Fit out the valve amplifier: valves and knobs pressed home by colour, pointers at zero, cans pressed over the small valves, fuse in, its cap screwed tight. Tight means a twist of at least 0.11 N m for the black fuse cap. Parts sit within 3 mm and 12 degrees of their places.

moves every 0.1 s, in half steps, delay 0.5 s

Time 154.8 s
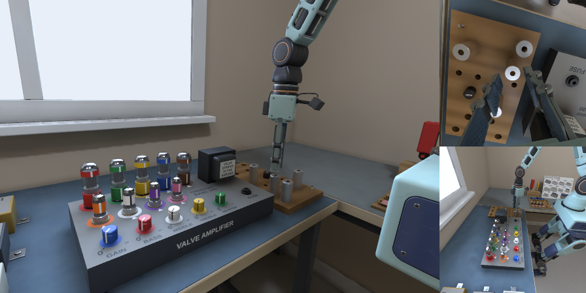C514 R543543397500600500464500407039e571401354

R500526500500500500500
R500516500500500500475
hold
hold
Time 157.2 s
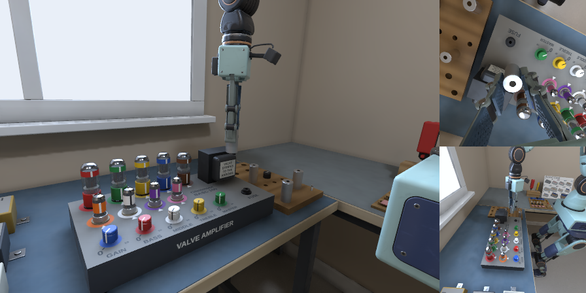C514 R507519379501600500481500402027e562394339

R483544492
R497526499
hold
R501504502
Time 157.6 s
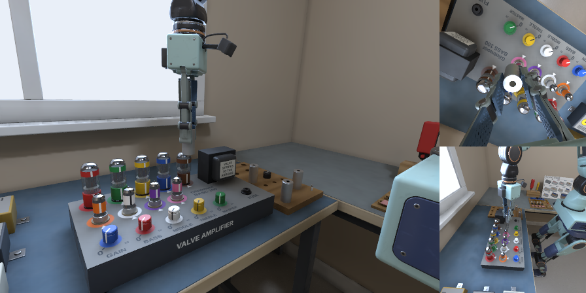C514 R483520368501600500491500400027e551398341

R501500502
hold
hold
hold
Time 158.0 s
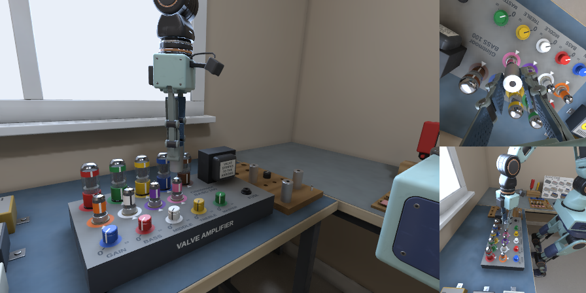C514 R480528366500600500492500400027e544402344

R499512503
R500524504
R500532504500502500500
R503536501501504502500
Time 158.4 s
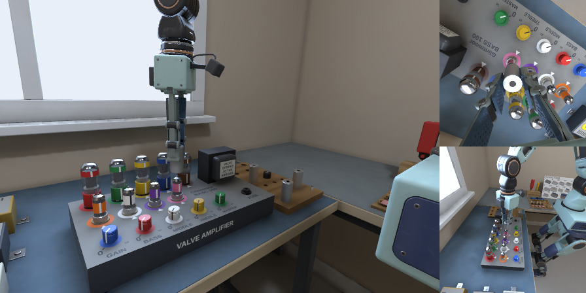C514 R480528366500600500492500400027e544402344

R502540499500506504500
R504540498501508506500
R504532498500508504500
R500520500
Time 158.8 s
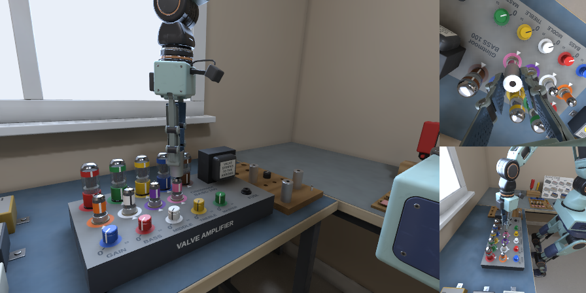C514 R480532366500600500491500400027e542404346

R498510501500488500500
R496502502502476499500
R496500502500494500500
R494498501500516500500
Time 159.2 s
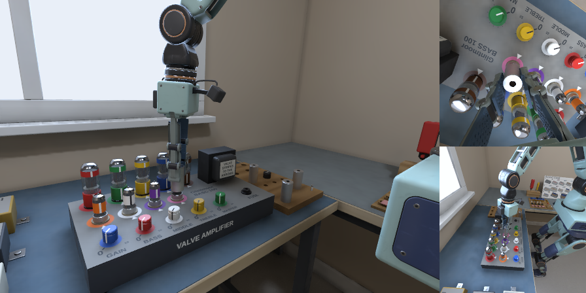C514 R480540366497600500486500401027e540406348

R494500501501504502500
R496500502501482502500
R500502500500490500500
R500504500501506497500
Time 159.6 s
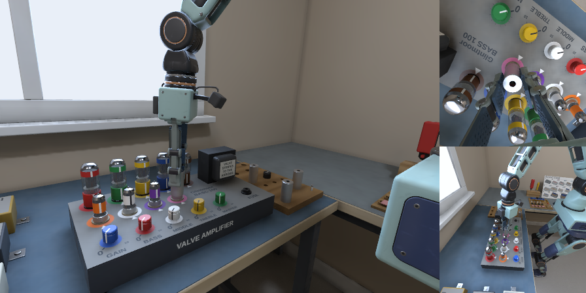C514 R480542366497600500495500400027e540408349

R500502500501508497500
hold
hold
hold
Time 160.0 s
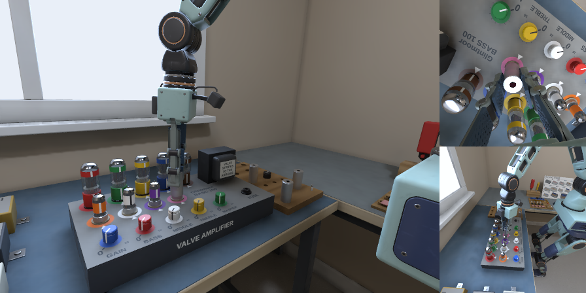C514 R480542366497600500496500400027e539408349

R502508499499500498500
R502516499
R500520500501500497500
R500518500
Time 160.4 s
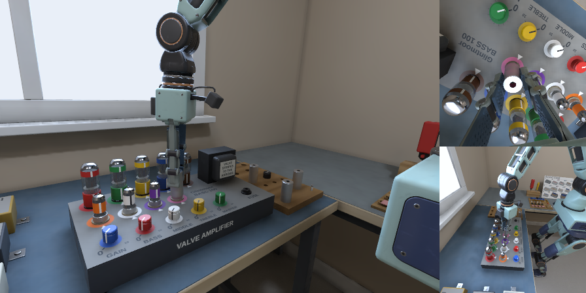C514 R480542366498600500492500400027e538409349

R500522500
R500524500
hold
hold
